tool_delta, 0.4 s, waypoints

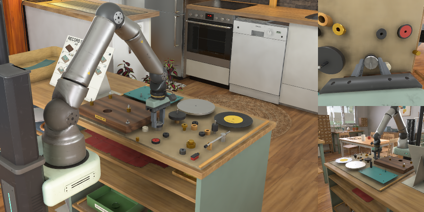R 2 745 1602, 0 100 0, -66 0 -76, 41. Base. Camera 784, 0 38 92, 100 -1 0

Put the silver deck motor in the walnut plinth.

R492502474500500500491 B500500500
